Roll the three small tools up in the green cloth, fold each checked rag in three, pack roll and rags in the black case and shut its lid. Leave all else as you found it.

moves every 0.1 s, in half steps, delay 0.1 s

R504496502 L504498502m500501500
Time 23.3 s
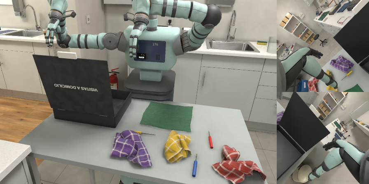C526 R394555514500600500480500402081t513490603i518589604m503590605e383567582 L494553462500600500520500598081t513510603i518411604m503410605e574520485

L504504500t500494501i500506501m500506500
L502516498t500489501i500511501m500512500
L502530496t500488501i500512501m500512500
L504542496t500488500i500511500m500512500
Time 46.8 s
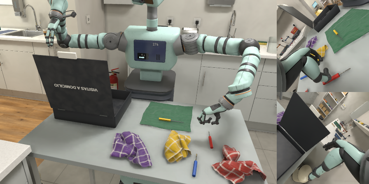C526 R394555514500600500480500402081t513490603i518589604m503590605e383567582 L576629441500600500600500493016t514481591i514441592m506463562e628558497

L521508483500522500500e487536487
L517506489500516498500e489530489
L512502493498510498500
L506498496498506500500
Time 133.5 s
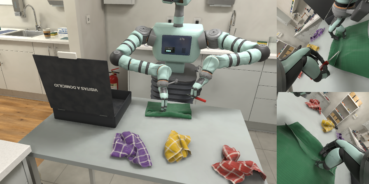C526 R533640498499600495489495401024t512521604i518557605m504557606e467586552 L573623496500600500569500572003t516473590i516452592m505462554e662569528

hold
hold
R500498502
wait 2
R498498502494500502500
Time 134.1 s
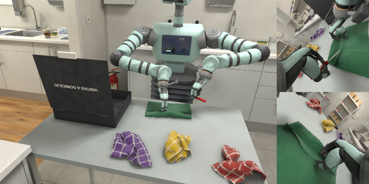C526 R533641498499600495489495401024t512521604i518557605m504557606e467586552 L573623496500600500569500572003t516473590i516452592m505462554e662569528

R498500502488500501500
R498502504486500501500
R498502502486500501500
R498502502486500501500
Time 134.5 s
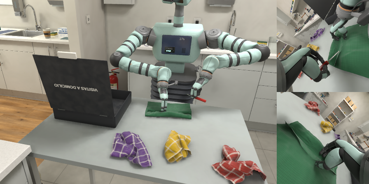C526 R533641498498599485490485402023t512521604i518557605m504557606e467589554 L573623496500600500569500572003t516473590i516452592m505462554e662569528

R498502502488500501500
R498500502492500502500
hold
hold
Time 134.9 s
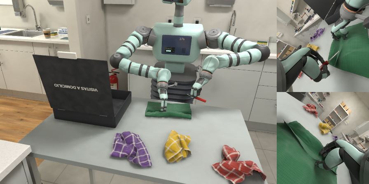C526 R533642498497598479490479403023t512521604i518557605m504557606e466590555 L573623496500600500569500572003t516473590i516452592m505462554e662569528

R500496502
Rt500503500i500498500m500497500
R500498500496500500500t500505500i500496500m500494500
R500498498492500500500t500505500
R498498498492500502500t500505500i500496500m500494500
R498498498492500502500t500504500i500496500m500494500
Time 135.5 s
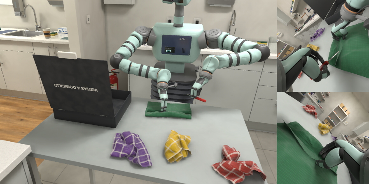C526 R533642497497597476490476404014t513526605i518554605m504552606e466591555 L573623496500600500569500572003t516473590i516452592m505462554e662569528

R498498498490500501500t500504500i500496500m500494500
R500498496490500501500t500505500i500496500m500494499
R500498496490500499500t500505500i500496500m500494499
R498498498492500500500t500505500i500496500m500495500
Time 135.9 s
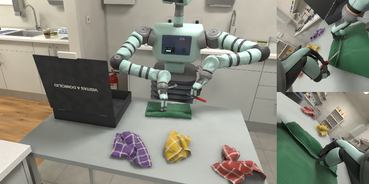C526 R533642496496595469490469405003t513531605i518549605m504544605e467593556 L573623496500600500569500572003t516473590i516452592m505462554e662569528

R498498500496500502500t500505500i500495500m500495500
Rt500505500i500495500m500495500
Rt500506500i500495500
Rt500507499i500494499m500497499
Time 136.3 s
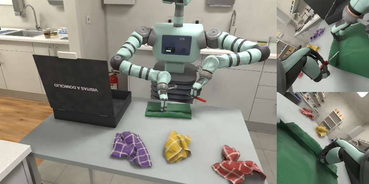C526 R533642495496594467490466406000t513534605i518544606m503540606e467594556 L573623496500600500569500572003t516473590i516452592m505462554e662569528

Ri500497499m500497498
Rt500514496i499492497m500494497
Rt501520493i498489496m501493496
Rt502521492i498488495m501493496
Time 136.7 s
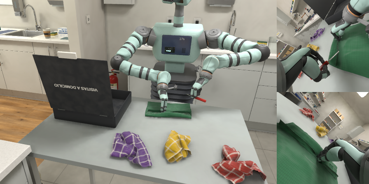C526 R533642495496594467490466406000t512537605i518542605m503539606e467594556 L573623496500600500569500572003t516473590i516452592m505462554e662569528

Ri499487494
hold
hold
hold
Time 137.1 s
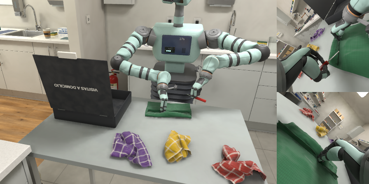C526 R533642495496594467490466406000t511539605i518541605m502539606e467594556 L573623496500600500569500572003t516473590i516452592m505462554e662569528

hold
hold
R500494502500500498500
R498492502
R498490500502498496500i497489495
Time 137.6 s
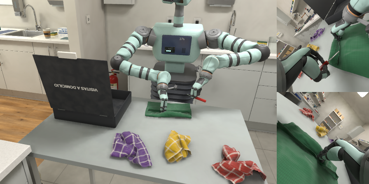C526 R533642495497594467490467406000t511542604i519540605m502537605e466593556 L573623496500600500569500572003t516473590i516452592m505462554e662569528

R498488500504498494500
R498486500504498494500e492480496
R498482498506498492500i495492496
R498482498508498492500
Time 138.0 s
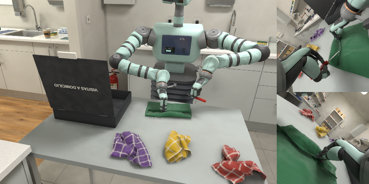C526 R532640495501595470490470405000t512546603i521538604m503536604e464589555 L573623496500600500569500572003t516473590i516452592m505462554e662569528

R498486498508498494500
R498486496508500494500
R498484496510500495500t501491502i497504502m500506502
R498486498508498496500
